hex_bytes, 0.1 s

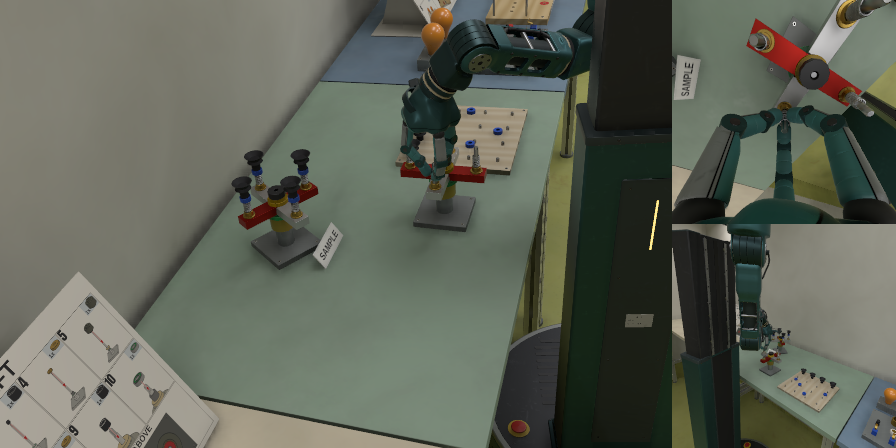R 84 736 1141, 0 100 0, 95 0 -32, 9, tips 0 -11 152, 11 6 152, -12 7 152. Base. Camera 877, -7 59 81, 99 12 0

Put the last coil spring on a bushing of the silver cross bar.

7FD7FD80F800800800FFF800800800800800800800800800800800800
